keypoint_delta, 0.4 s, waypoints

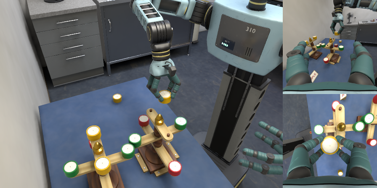R 79 521 608, 12 95 -28, -93 1 -36, 25, tips 19 -20 129, 19 21 130, -19 21 130, -19 -21 130. L 289 476 362, -78 7 63, 63 13 77, 112, tips 19 66 131, 19 -66 131, -19 -66 131, -19 66 131. Base. Camera 808, -1 65 76, 100 1 0

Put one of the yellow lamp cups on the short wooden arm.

R506495402484500498512500509t499527487i500458473m500458473r500542473 L500500500501500499501500499 B500500500
